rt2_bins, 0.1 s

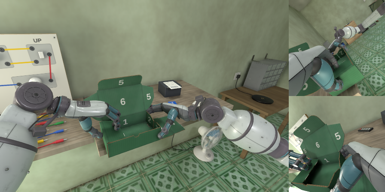R 881 -92 860, 0 89 -46, 100 0 0, 119, tips 17 -17 149, 31 135 147, 8 136 153. L 887 98 889, 9 -35 -93, 4 94 -35, 44, tips 21 -26 154, 30 -91 154, 6 -89 154. Base. Camera 454 161 1250, 79 -40 -46, -44 -90 2

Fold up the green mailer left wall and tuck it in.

0 128 128 128 128 128 128 0 128 128 128 128 128 128 128 127 128 128 128 125 140 127 127 163 128 128 128 128 129 128 128 124 128 128 128 128
